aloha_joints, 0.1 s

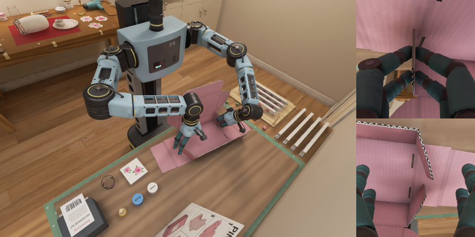R joints 98 42 -101 104 -92 81 -22, 486 -147 117, 11 -1 -99, -9 -100 0, 112, tips 18 -65 131, 19 65 131, -19 65 131, -19 -65 132. L joints 91 11 -116 53 -54 97 -55, 468 112 54, -55 1 -83, -2 -100 -1, 0, tips 18 4 130, 19 -8 131, -19 -8 130, -19 4 129. Torso joints 617. Base. Camera 741 -487 782, -45 45 -77, 65 76 6
[1.582, 0.200, -2.028, 0.921, -0.938, 1.698, -0.960, 0.00, 0.018, 0.004, 0.130, 0.019, -0.008, 0.131, -0.019, -0.008, 0.130, -0.019, 0.004, 0.129, 1.712, 0.727, -1.762, 1.823, -1.602, 1.409, -0.384, 1.00, 0.018, -0.065, 0.131, 0.019, 0.065, 0.131, -0.019, 0.065, 0.131, -0.019, -0.065, 0.132, 0.617, 0.000, 0.000, 0.000]

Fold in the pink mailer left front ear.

[1.583, 0.206, -2.031, 0.938, -0.943, 1.679, -0.952, 0.00, 0.018, -0.022, 0.111, 0.019, 0.031, 0.098, -0.019, 0.029, 0.103, -0.019, -0.031, 0.098, 1.725, 0.845, -1.793, 1.925, -1.621, 1.318, -0.620, 0.82, 0.018, -0.053, 0.131, 0.019, 0.054, 0.131, -0.019, 0.054, 0.132, -0.019, -0.054, 0.132, 0.616, 0.000, 0.000, 0.000]
